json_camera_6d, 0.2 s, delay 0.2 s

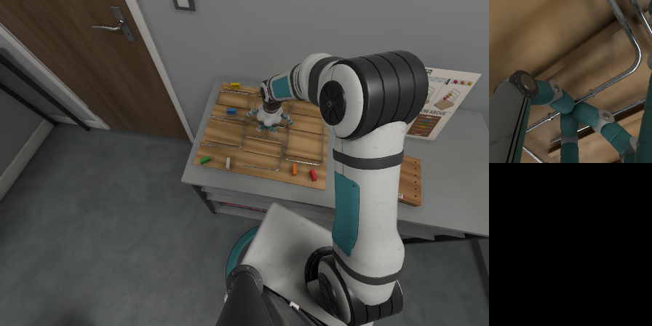R 103 -165 881, 3 28 96, -20 94 -27, 2, tips 0 -8 133, 99 -33 139, 6 7 134, -6 7 134, -99 -32 139. Base. Camera 765, 0 -43 -90
{"arm": {"position": [0.103, -0.165, 0.881], "rotation": [0.979, 0.182, -0.088, -0.199, 0.942, -0.270], "gripper": 0.002, "thumb": [0.000, -0.008, 0.133], "index": [0.099, -0.033, 0.139], "middle": [0.006, 0.007, 0.134], "ring": [-0.006, 0.007, 0.134], "little": [-0.099, -0.032, 0.139]}, "base": [0.000, 0.000, 0.000]}

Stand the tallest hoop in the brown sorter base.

{"arm": {"position": [0.110, -0.232, 0.818], "rotation": [0.979, 0.182, -0.090, -0.195, 0.967, -0.166], "gripper": 0.000, "thumb": [0.000, -0.005, 0.130], "index": [0.098, -0.031, 0.140], "middle": [0.002, 0.004, 0.130], "ring": [-0.003, 0.003, 0.130], "little": [-0.097, -0.032, 0.140]}, "base": [0.000, 0.000, 0.000]}
